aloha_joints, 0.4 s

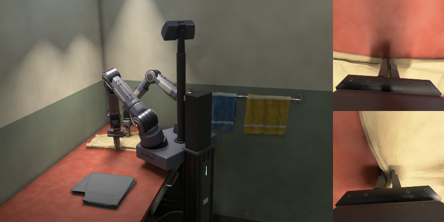R joints -20 68 -12 75 -2 45 -19, 534 -33 836, -8 11 -99, -57 81 13, 15. L joints -9 50 -7 111 -36 25 -19, 422 155 848, 0 0 -100, 85 53 0, 7. Torso joints 583. Base. Camera -1246 1360 1768, 67 -68 -32, -72 -70 -2
[-0.164, 0.867, -0.125, 1.942, -0.635, 0.440, -0.338, 0.06, -0.344, 1.194, -0.207, 1.312, -0.029, 0.780, -0.324, 0.14, 0.583, 0.000, 0.000, 0.000]

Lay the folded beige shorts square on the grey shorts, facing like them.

[-0.164, 0.867, -0.124, 1.941, -0.635, 0.442, -0.339, 0.07, -0.340, 1.199, -0.197, 1.308, -0.023, 0.785, -0.326, 0.04, 0.583, 0.000, 0.000, 0.000]
